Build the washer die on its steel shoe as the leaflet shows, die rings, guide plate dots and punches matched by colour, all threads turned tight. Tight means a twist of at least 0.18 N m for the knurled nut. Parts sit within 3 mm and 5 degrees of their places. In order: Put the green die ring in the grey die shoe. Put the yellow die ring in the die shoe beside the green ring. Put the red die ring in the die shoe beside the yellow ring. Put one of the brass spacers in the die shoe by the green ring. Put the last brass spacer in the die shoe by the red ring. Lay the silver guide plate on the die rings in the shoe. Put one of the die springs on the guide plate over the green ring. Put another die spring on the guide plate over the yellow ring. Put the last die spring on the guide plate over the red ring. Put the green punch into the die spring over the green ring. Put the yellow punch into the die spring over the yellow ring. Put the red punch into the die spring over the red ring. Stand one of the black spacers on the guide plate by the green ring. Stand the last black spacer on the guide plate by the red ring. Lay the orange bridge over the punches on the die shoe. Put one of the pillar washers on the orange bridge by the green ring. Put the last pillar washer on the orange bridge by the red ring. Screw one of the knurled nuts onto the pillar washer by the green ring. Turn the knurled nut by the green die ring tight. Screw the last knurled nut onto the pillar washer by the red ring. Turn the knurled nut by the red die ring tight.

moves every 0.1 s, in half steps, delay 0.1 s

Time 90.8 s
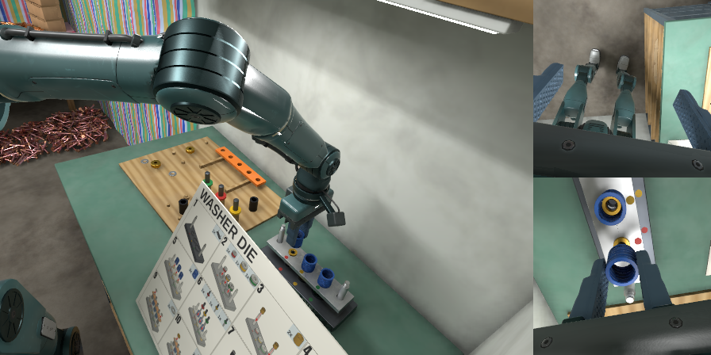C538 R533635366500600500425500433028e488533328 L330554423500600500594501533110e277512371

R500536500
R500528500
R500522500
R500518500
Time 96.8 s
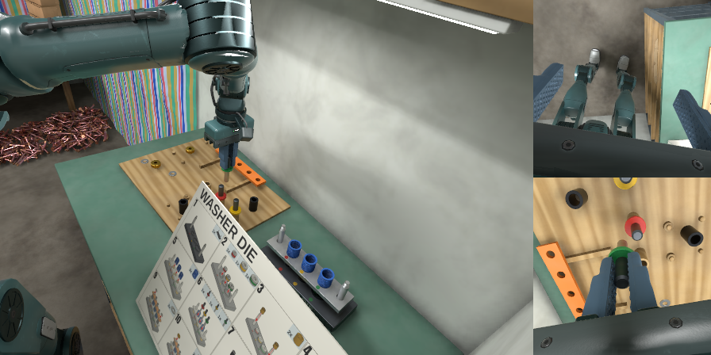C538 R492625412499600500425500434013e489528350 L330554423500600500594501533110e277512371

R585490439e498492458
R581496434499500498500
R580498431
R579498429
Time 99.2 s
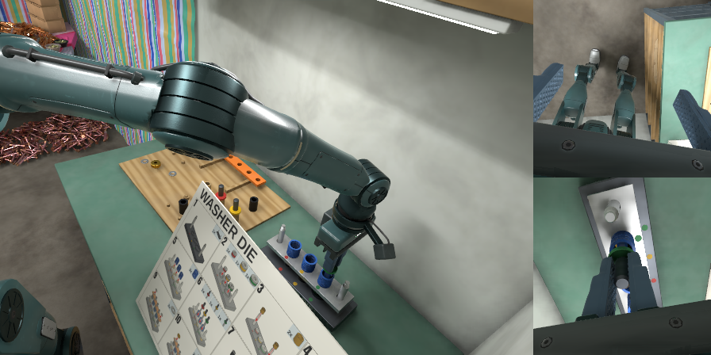C538 R549633349500600500425500434013e488541324 L330554423500600500594501533110e277512371

R500520500
R500520500
R500512500
hold
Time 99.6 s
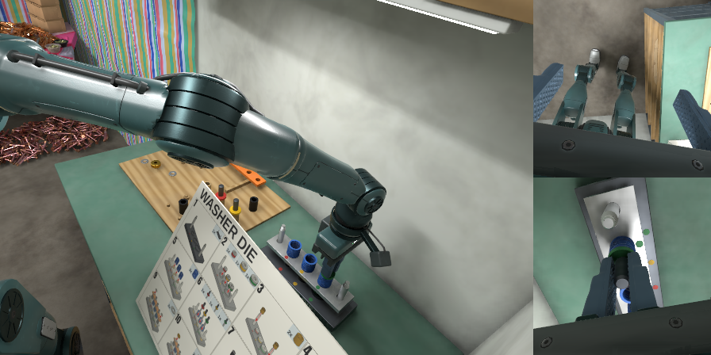C538 R549638349500600500425500434013e488545325 L330554423500600500594501533110e277512371

hold
R500500500501500502510
hold
R500500500500500500500
hold
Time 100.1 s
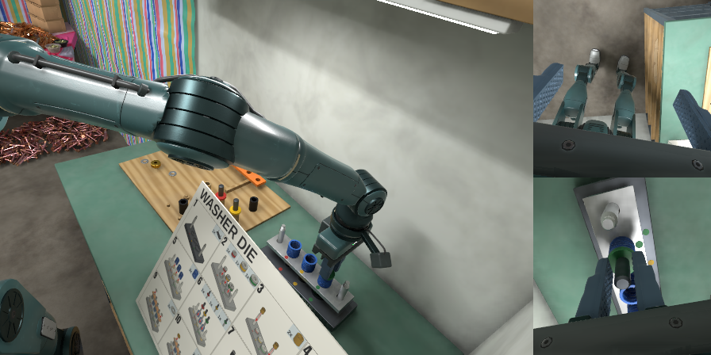C538 R549638348500600500425500434023e488546325 L330554423500600500594501533110e277512371

R500484500
R500456500
R487442511
R462448536e490444484
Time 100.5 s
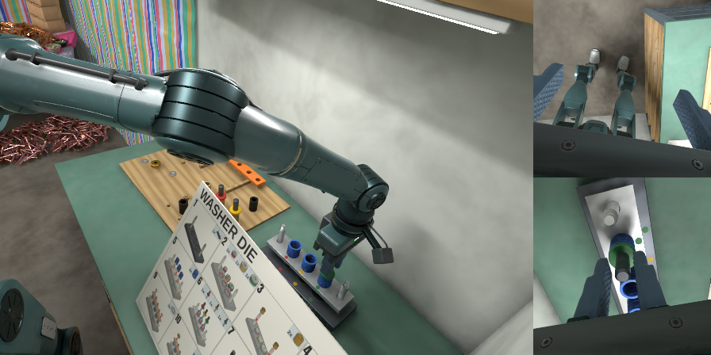C538 R549633349500600500425500434023e488542324 L330554423499600499594501533110e277512371

R441466556500500500504
R430484566
R426496569
R425500572
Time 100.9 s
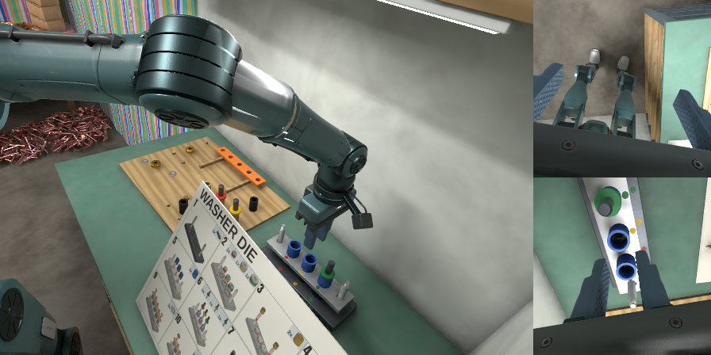C538 R538626359500600500425500434027e486530322 L330554423499600500594501533110e277512371

R425502570
R425502570e501480527
R426502569e502486531
R426506569e504488537
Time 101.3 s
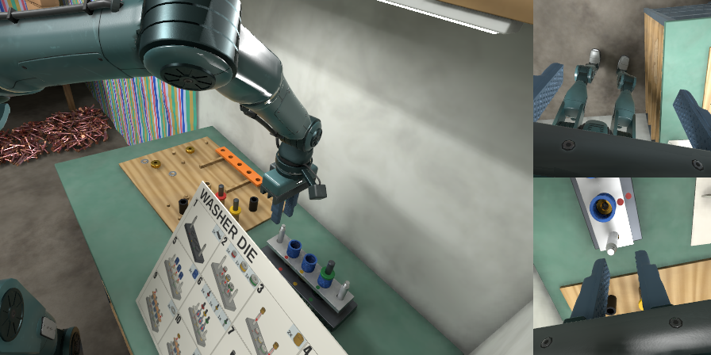C538 R521626374500600500425500434027e486523328 L330555423499600500594501533110e277512371

R426510569e506494542
R426514569e507502546
R436520560e507508546
R450526547e507514540
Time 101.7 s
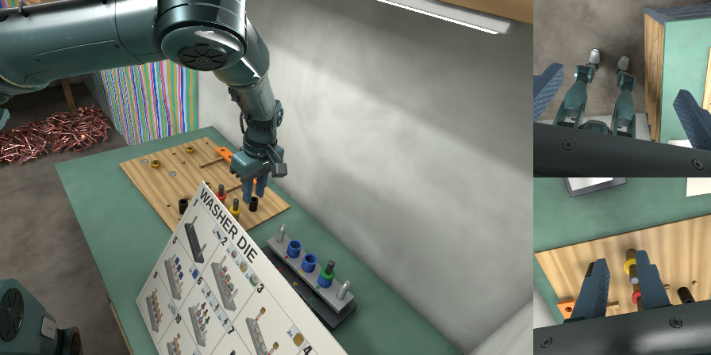C538 R505628389500600500425500434027e487522337 L330554423499600500594501533110e277512371

R468522530
hold
hold
hold
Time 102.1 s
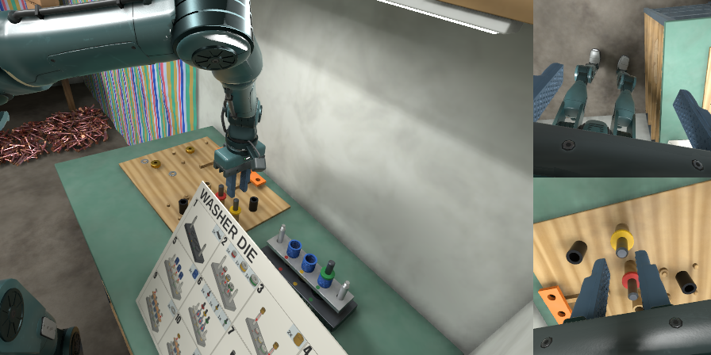C538 R497632396500600500425500434027e488524344 L330555423499600499594501533110e277512371

R500500500
R500504500
R500522500
R501540502
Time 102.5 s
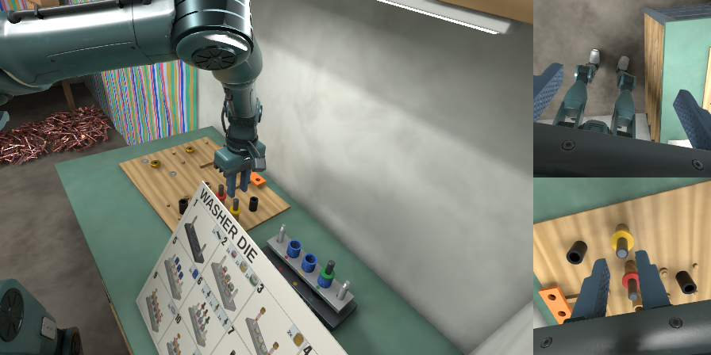C538 R497632396500600500425500434027e488524344 L330554423500600500594501533110e277512371

R499548503
R498548501
R500540500
R500528500
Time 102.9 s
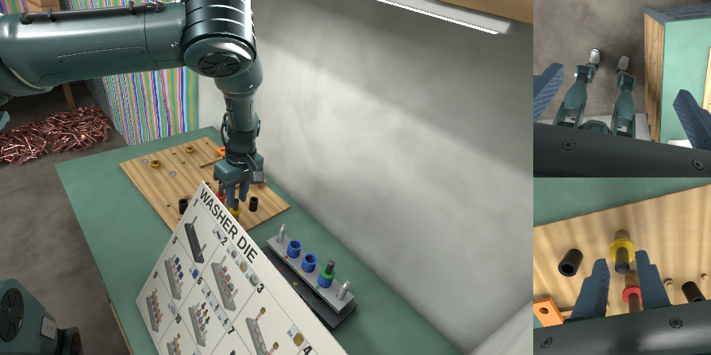C538 R497642397500600500425500434027e489529349 L330554423500600500594501533110e277512371

R500516500
hold
hold
R500498500500500500479
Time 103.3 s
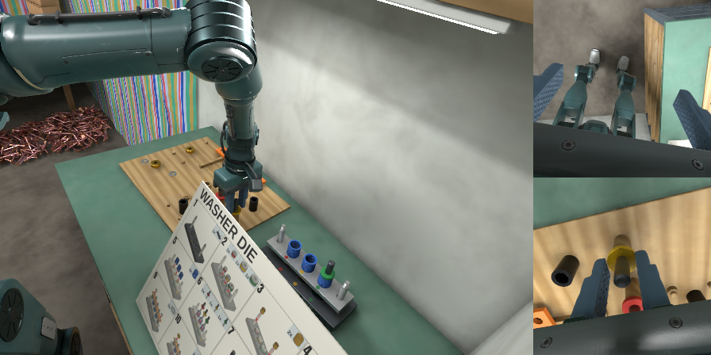C538 R497646397500600500425500434027e489531352 L330554423500600500594501533110e277512371

hold
R500500500
hold
hold
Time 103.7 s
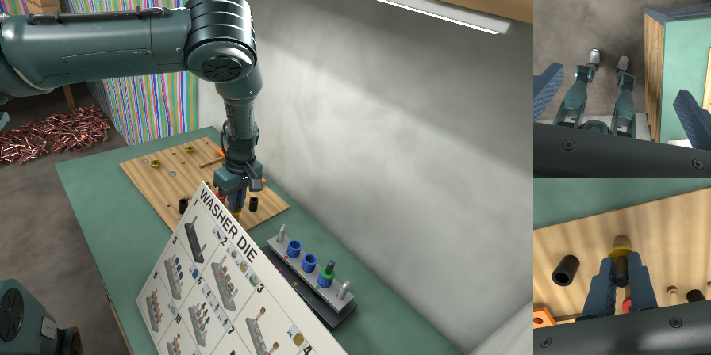C538 R497646397500600500425500434013e489531352 L330554423500600500594501533110e277512371

hold
R500478500
R500454500
R501442497
R506442498e495478461
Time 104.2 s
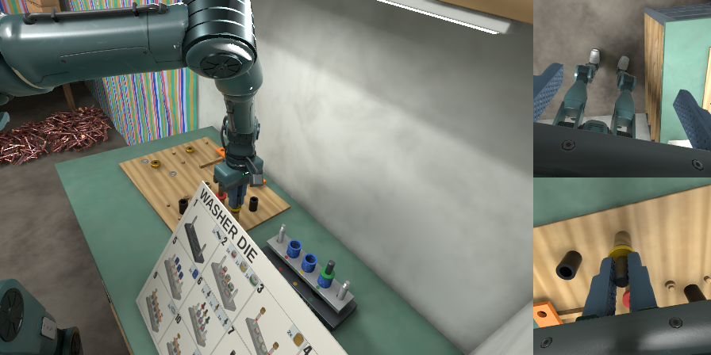C538 R497641397500600500425500434013e489528349 L330555423499600499594501533110e277512371

R527440493
R556440485
R580452473
R591466463
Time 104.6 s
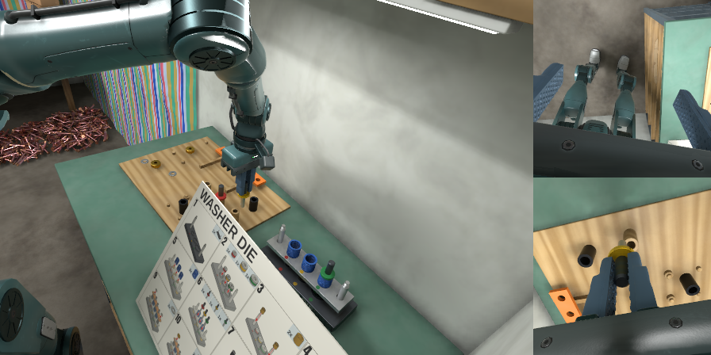C538 R504628395500600500425500434013e487523341 L330554423500600499594501533110e277512371

R593480451
R589488440
R582496430e500518468
R574500420e500524464
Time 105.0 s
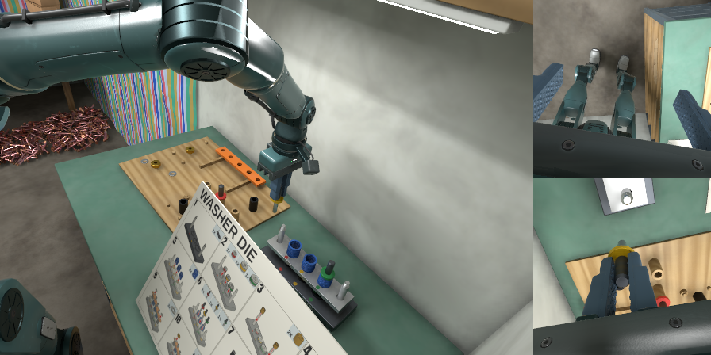C538 R523623385499600500425500434013e487525335 L330554423500600499594501533110e277512371

R563506411
R552508410
R540512419
R527514436
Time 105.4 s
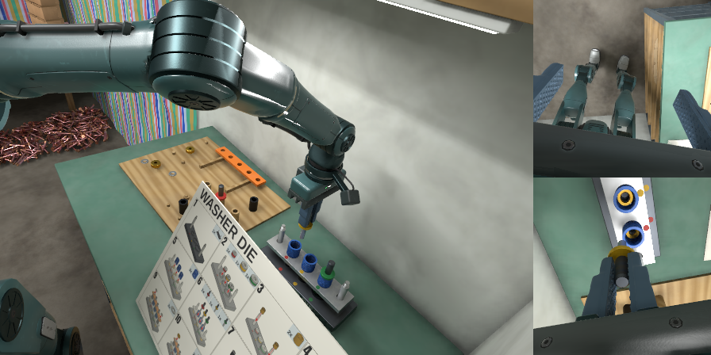C538 R536624369500600500425500434013e487529327 L330554423500600500594501533110e277512371

R514508466
R503502490
hold
hold
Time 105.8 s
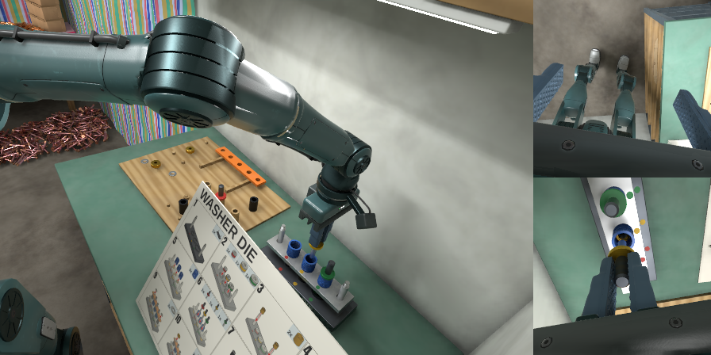C538 R541626358500600500425500434013e486532324 L330554423500600500594501533110e276512371

R500516500
R500534500
R499536503
R498528501
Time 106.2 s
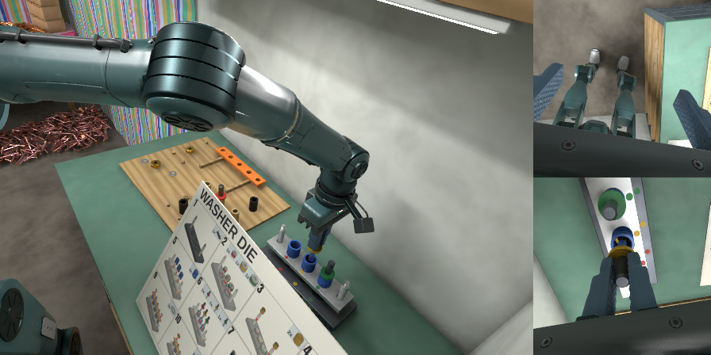C538 R541628357500600500425500434013e487534324 L330554423500600500594501533110e277512371

R499522498
R500520500
R501520502
R500522500
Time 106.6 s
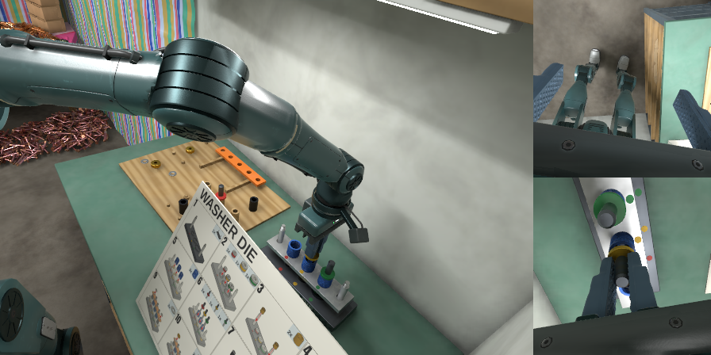C538 R541634357500600500425500434013e488537326 L330554423500600500594501533110e277512371

R500512500
hold
hold
R500502500500500500510
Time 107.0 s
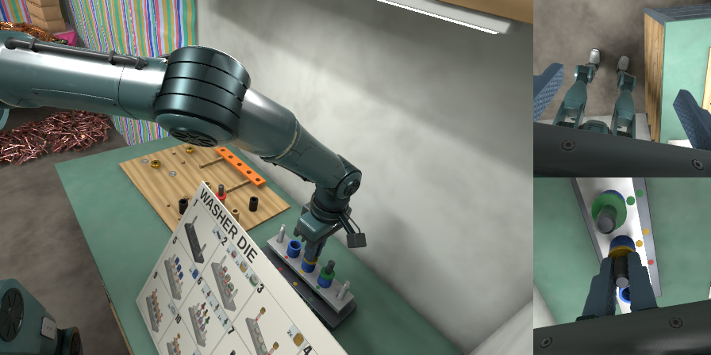C538 R541638358500600500425500434013e488539326 L330554423500600500594501533110e277512371

hold
hold
hold
R500494500
